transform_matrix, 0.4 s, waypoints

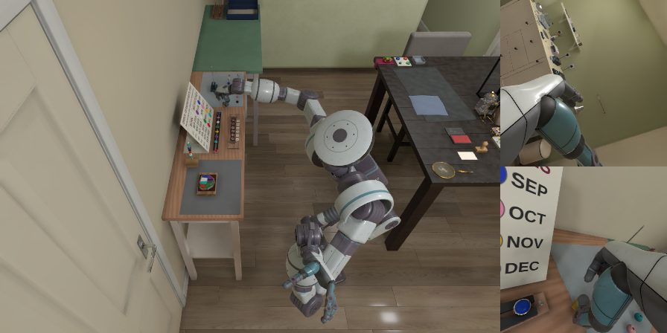R 516 -950 25, 9 -15 -98, 46 -87 18, 15, tips 24 34 133, 26 83 135, 9 54 93. L 522 553 419, 77 62 17, 61 -79 11, 119, tips 21 13 152, 30 -130 154, 6 -130 154. Base. Camera 768 845 1434, -16 -63 -76, -97 25 -1
right matrix: 0.882 0.462 0.090 0.516 0.471 -0.869 -0.153 -0.950 0.008 0.177 -0.984 0.025; gripper: 0.015; thumb: 0.024 0.034 0.133; index: 0.026 0.083 0.135; middle: 0.009 0.054 0.093
left matrix: -0.203 0.608 0.768 0.522 -0.021 -0.787 0.617 0.553 0.979 0.109 0.173 0.419; gripper: 0.119; thumb: 0.021 0.013 0.152; index: 0.030 -0.130 0.154; middle: 0.006 -0.130 0.154
base: 0.000 0.000 0.000

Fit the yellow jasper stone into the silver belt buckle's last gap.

right matrix: 0.972 0.235 0.014 0.513 0.235 -0.970 -0.058 -0.934 0.000 0.060 -0.998 0.025; index: 0.026 0.084 0.135
left matrix: -0.203 0.608 0.768 0.523 -0.021 -0.787 0.617 0.553 0.979 0.109 0.173 0.419
